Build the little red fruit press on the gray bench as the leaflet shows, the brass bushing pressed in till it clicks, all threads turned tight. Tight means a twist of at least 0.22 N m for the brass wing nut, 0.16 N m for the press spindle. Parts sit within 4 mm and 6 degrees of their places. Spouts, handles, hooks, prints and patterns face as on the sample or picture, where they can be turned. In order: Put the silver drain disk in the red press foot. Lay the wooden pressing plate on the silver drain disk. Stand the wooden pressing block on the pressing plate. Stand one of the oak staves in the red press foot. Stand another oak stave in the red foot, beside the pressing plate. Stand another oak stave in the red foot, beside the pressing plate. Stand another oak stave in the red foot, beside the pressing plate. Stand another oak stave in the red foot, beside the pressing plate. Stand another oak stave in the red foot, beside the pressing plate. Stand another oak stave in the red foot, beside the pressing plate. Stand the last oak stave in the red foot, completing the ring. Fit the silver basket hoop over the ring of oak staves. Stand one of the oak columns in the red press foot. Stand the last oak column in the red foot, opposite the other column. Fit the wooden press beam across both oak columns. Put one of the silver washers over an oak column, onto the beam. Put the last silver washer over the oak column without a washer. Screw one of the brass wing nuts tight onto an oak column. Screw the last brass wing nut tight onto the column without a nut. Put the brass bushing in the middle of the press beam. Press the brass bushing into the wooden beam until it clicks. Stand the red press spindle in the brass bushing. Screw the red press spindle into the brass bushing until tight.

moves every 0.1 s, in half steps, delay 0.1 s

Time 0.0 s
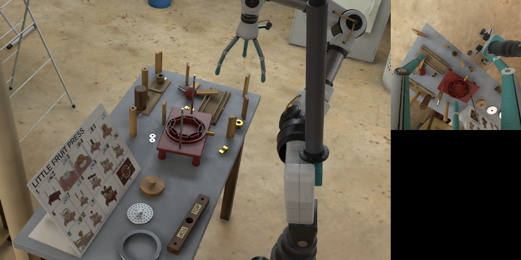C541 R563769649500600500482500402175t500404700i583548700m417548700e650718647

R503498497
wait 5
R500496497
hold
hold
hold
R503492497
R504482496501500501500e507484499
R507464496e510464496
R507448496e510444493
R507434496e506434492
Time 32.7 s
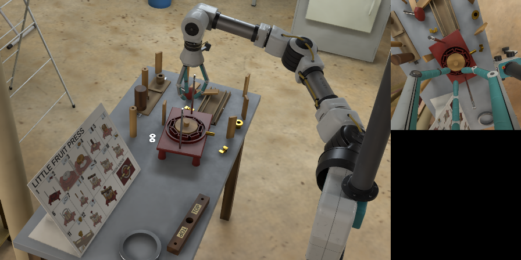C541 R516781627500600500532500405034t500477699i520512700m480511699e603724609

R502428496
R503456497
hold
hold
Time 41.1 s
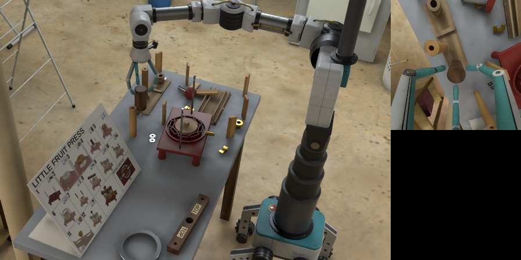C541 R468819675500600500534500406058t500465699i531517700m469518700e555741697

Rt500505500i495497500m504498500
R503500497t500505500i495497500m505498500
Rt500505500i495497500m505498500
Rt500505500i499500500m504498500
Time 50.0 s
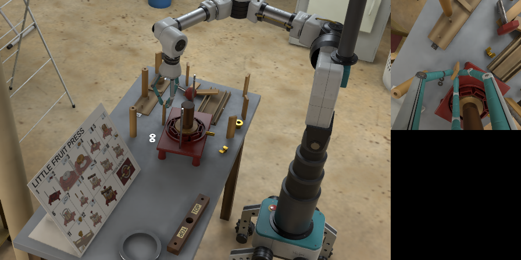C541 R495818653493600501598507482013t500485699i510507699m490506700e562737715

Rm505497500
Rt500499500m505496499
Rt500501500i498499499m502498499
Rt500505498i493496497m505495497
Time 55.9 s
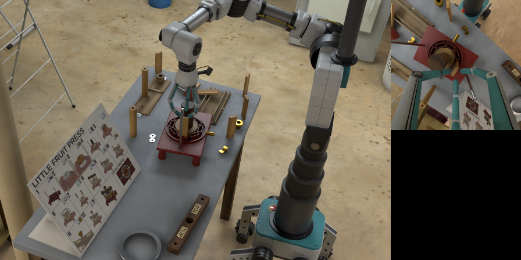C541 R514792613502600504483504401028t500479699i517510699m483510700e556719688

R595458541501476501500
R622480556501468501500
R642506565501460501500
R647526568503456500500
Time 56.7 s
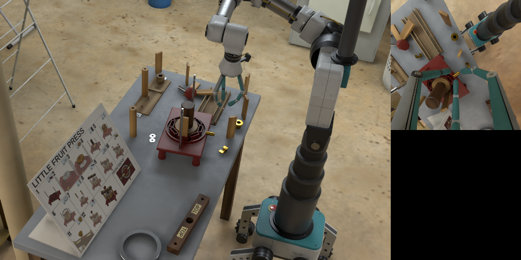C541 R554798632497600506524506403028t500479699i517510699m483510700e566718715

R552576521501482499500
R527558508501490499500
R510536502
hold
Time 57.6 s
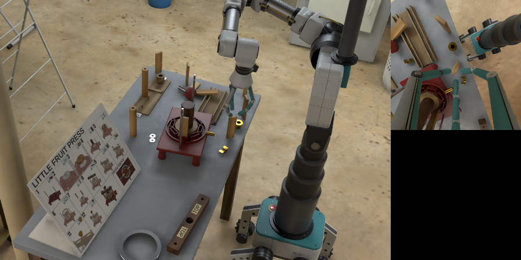C541 R561810635497600507532507405028t500479699i517510699m483510700e566724718

R501514499500496500500
R501532499500494500500t500502500i498499500m503499500
R501544499500494500500t500505500i496497500m505497500
R501544499
R501530499t500505500i496497500m505497500
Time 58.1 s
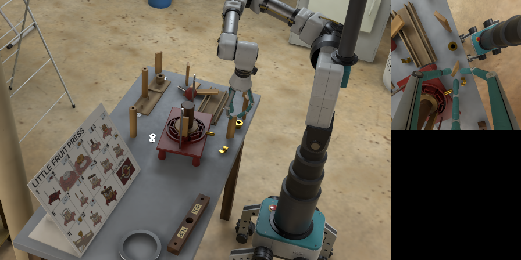C541 R561815635497600506534507406021t500483699i515509699m486508700e565728718

R503516497t500505500i496498500m505497500
Rt500505500i496498500m505497500
Rt500499500i496498500m500499500
Ri496497500
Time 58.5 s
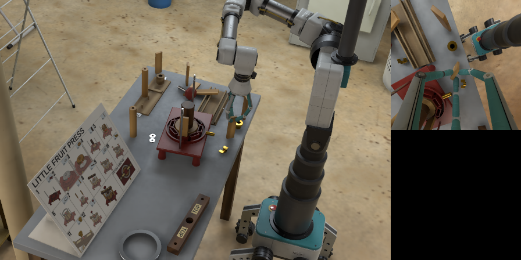C541 R561818635497600506535507406012t500486700i511507700m491506700e565729717

Ri496497500
Ri496497500
Ri496497500
Ri495496500
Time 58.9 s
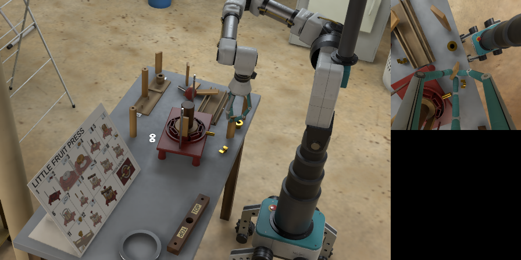C541 R561818635497600506535507406011t500484700i507505700m489506700e565729717

Rt500504499i496497498m505498498
Rt500509497i492494495m510495496
Rt500513496i487491493m515492494
R501492499500498500500m511493495
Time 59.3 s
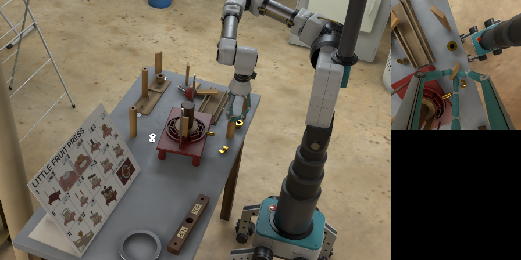C541 R561818635497600506535507406006t500485699i504504699m493504698e565729717

R501478499500496500500m511493495
R500454497500488500500i489491494
R496430496501476499500
R485402492500460497500
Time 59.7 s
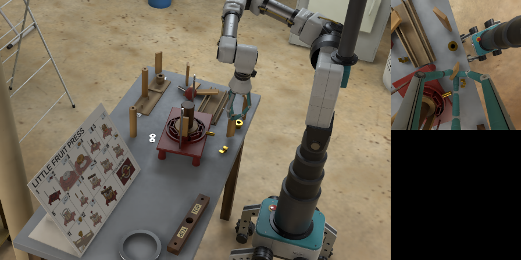C541 R561814635497600506538507408005t500486699i503504699m494504698e566727718

R468380489500442497500
R450364484499426499500
R434360479499412499500e510450493
R419364474499402499500
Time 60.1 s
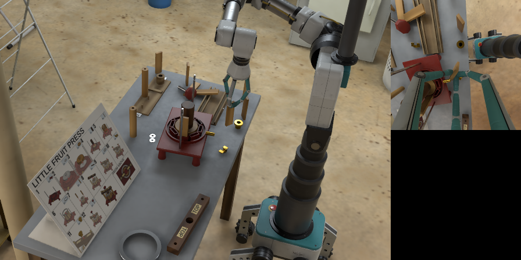C541 R555794634497600504567506426005t500486699i503504699m494504698e568718718

R405374471499396499500
R391386467499394499500
R381398465499394501500
R373414462500396503500
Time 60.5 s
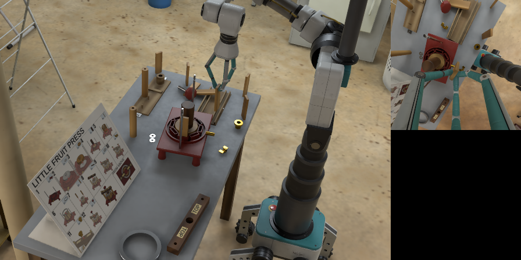C541 R538774629496600501597504475005t500486699i503504699m494504698e565714711

R369434461498402504500
R376460462500414506500
R388490467500430506500
R411520474500444506500
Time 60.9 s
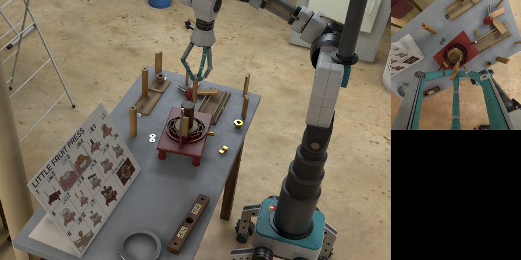C541 R515764623496600497594505532005t500486699i503504699m494504698e560714699

R436550480501454504500
R461578487501464504500
R480606494500476503500
R493618495500486503500
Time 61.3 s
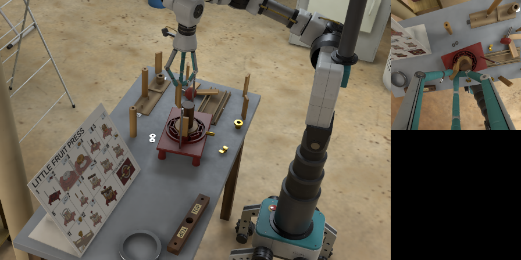C541 R506773620495600497585506552005t500486699i503504699m494504698e557720696

R500618497
R502598496
R503572497
R503544497
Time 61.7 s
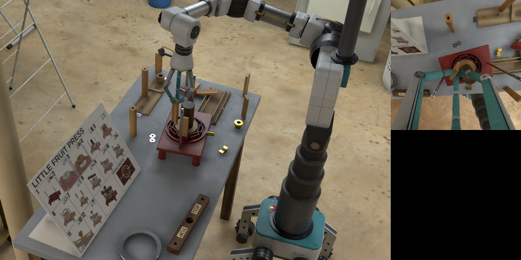C541 R505791620494600496583507555005t500486699i503504699m494504698e556729698

R501524499
hold
hold
hold
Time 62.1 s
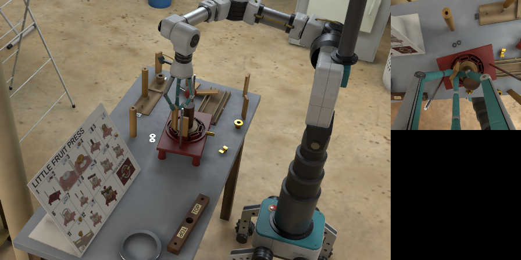C541 R505796620494600496583507555005t500486699i503504699m494504698e556731699

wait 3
R501500499499498499500
R501504499496492498500
R500508500496490498500
R500512500
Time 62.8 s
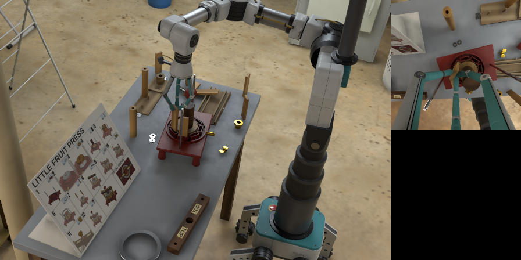C541 R505797621495600494581507558005t500486699i503504699m494504698e556732699

R501512499
R503512497t500511496i489492495
R503512497
R501514499
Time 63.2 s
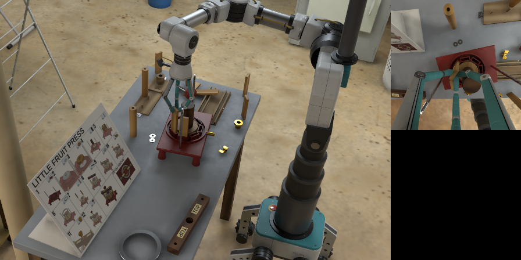C541 R505799621495600494581507559005t500486699i503504699m494504698e556734700

R500514497
R500514497
R502512496
R503512497t500508498i492494496m508495497
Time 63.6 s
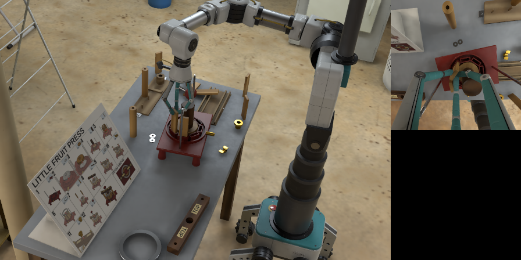C541 R505802621495600494581507559005t500486699i503504699m494504698e556735700

R503510497t500503499i497498499m503498499
R501506499t500499500i501500500m499500500
Rt500499500i501500500m499500500
Rt500498500i502501500m498501500
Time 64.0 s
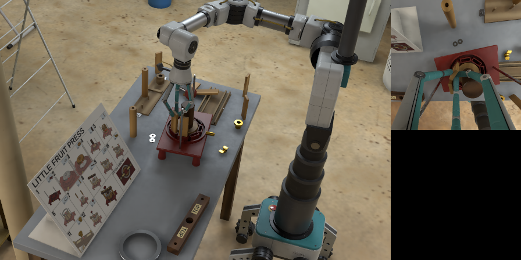C541 R505803621495600494581507559008t500484699i504505699m493505698e556736700

Rt500498500i502501500m498501500
Ri502501500
Ri503501500m497501500
Ri507503500m496502501
Rt500502500i507502500m496502501
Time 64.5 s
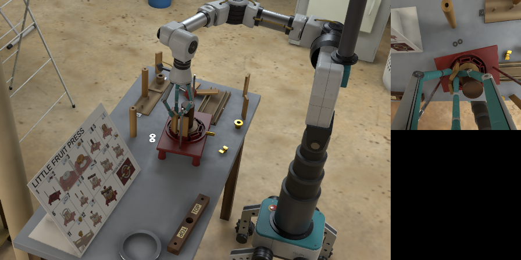C541 R505803621495600494581507559015t500482699i509507699m489507699e556736700

Rm497501501
R503488497
R503470497
R504446499500494500500t500496500i504502500m495502500
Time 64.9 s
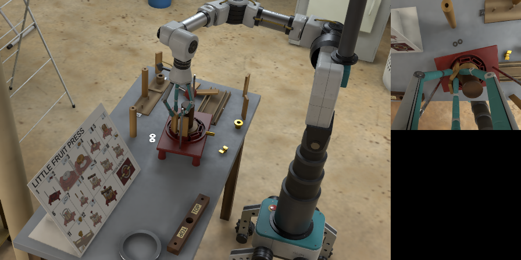C541 R505802621495600494581507559019t500484699i514508699m487508699e556735700

R507424502500482500500
R521416511503466500500
R543418526504448502500m499501500
R570432544506426500500
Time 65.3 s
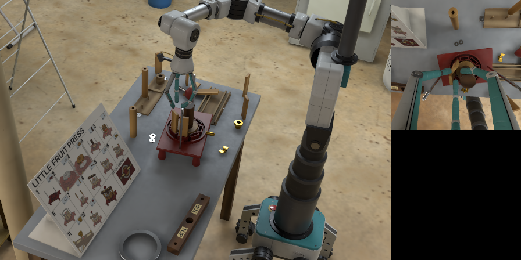C541 R508789622496600494570507571028t500480699i517510699m482510699e557729702

R596450563506404500500
R613470576506388500500
R618486579507378499500
R617500577507374499500
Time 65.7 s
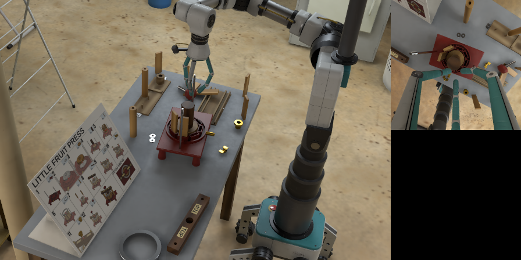C541 R525783634498600495518505598028t500480699i518510699m482510699e564728716

R614512574506372497500
R610520573504372496500
R609526571504372496500e563512583
R609534571503370494500e569506581
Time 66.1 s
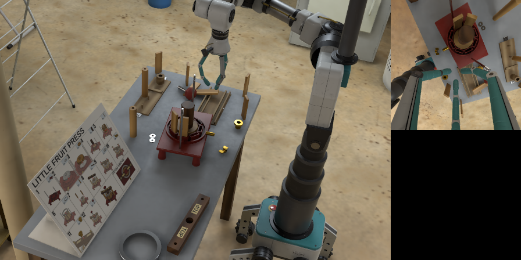C541 R544786647501600497448503585028t500480699i518510699m482510699e573732730

R610540573502370496500
R613550573500372494500
R613562576499374493500
R605572569499386493500
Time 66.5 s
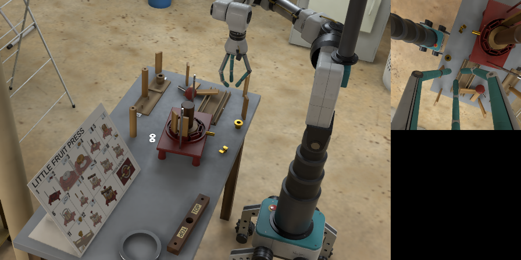C541 R562794660504600499404504528028t500480699i518510699m482510699e586737743

R588578557500404494500e578556558
R562574538500428494500e559542541
R536562518500456497500e539534524
R515544505500478497500
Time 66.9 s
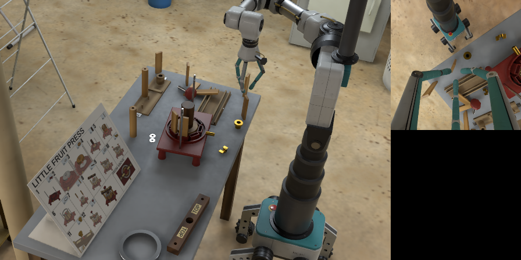C541 R575806668506600501402506482028t500480699i518510699m482510699e596745750

R506524500
hold
hold
hold
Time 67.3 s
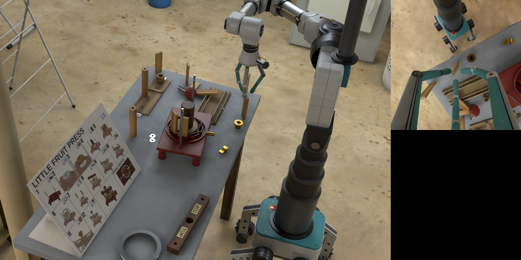C541 R575809668507600501403507479028t500480699i518510699m482510699e596747751

R500500497
hold
hold
hold
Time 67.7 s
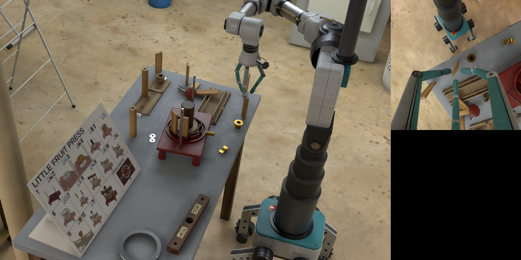C541 R575810668507600501403507479028t500480699i518510699m482510699e596747751

R500514497500496500500
R501530499500492500500t500502500i498498500m502499500
R501542499t500504500i496497500m504498500
R501542499t500504500m504498500
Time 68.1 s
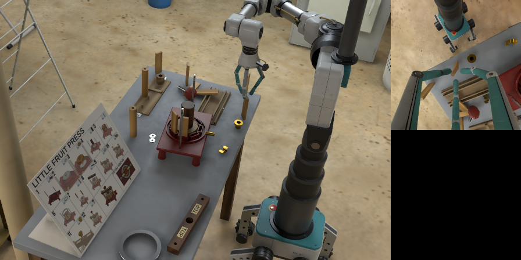C541 R575815668507600501403507475021t500483699i515508699m485509699e597749751

R501530499501498501500t500504500i496498500m504498500
R503516497t500504500i496498500m504498500
Rt500504500i496498500m504498500
Rt500499500i496497500m504497500
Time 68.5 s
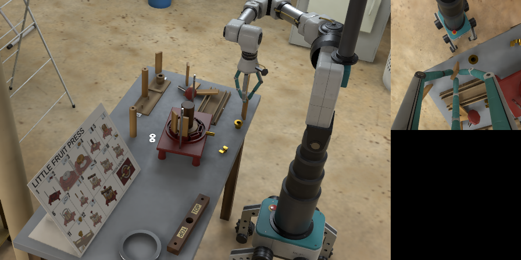C541 R575818668507600502403507475014t500486700i511507700m489507700e597751751

Rt500499500i496497500m500499500
Ri495497500
Ri495497500
Ri499499500m501499500
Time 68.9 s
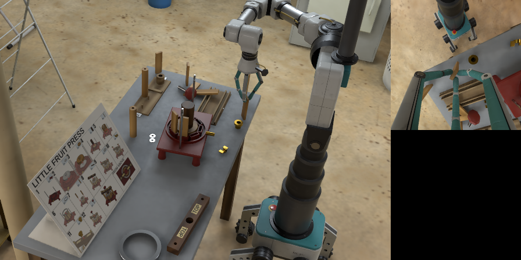C541 R575818668506600502403507475012t500484700i507505700m489506700e597751751

Rt500506498i495496497m507496498
Rt500510497i491493495m512493496
Rt500512496i488491494m513492495
Ri489491494m510493495
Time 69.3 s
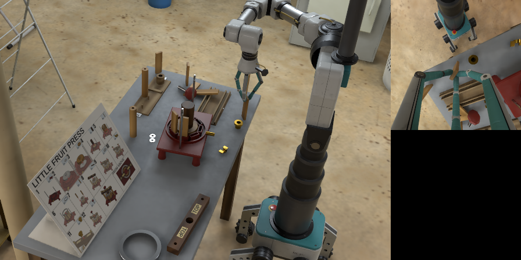C541 R575818668506600502403507475005t500486699i504504699m494504699e597751751

R500490497t500512496i488491494
R500478497500502500500i489491495
R492456488500508500500m509493496
R481436477500518500500
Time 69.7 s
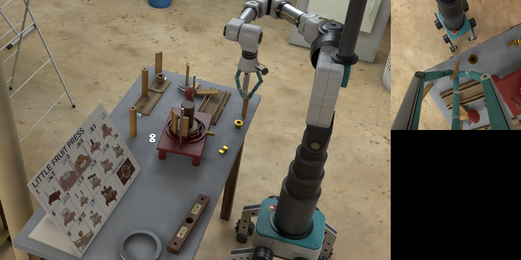C541 R575815668506600502403507476005t500486699i504504699m495504698e597750750

R459418456500532500500
R438406435501548501500e429444449
R420404416501560501500
R408406403500568503500
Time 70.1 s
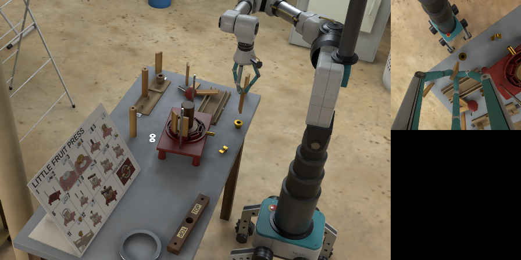C541 R566801660506600501400506499005t500486699i504504699m495504698e585742742

R404414395499574501500
R400418394499578501500i490490495m508492496
R398424392499580501500
R397428391499580501500
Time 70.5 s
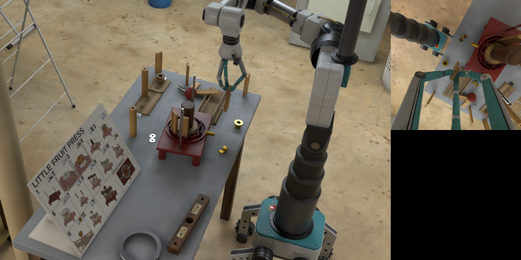C541 R549787642506600498409506542005t500486699i504504699m494504698e570733726

R398432392499576501500e445442399
R400438394499568501500
R408446403499558501500
R421458415499544501500
